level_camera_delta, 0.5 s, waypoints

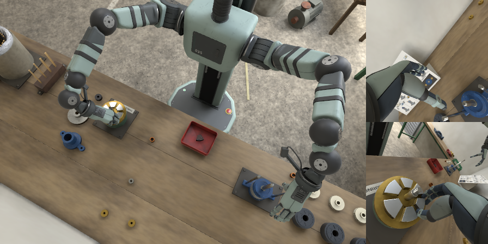R -269 916 383, 3 100 3, 97 -2 -22, 24, tips 13 20 104, 21 59 106, 5 53 105, -8 36 47. L 315 750 57, 1 100 0, 47 -1 88, 81, tips 13 10 103, 18 -89 104, 3 -89 105, -11 -90 102. Base. Camera 994, 3 92 38, 100 -3 0

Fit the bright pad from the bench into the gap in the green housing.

R500490498500500500505t500496500i500501500m500501500r500500500 L500500500 B500500500
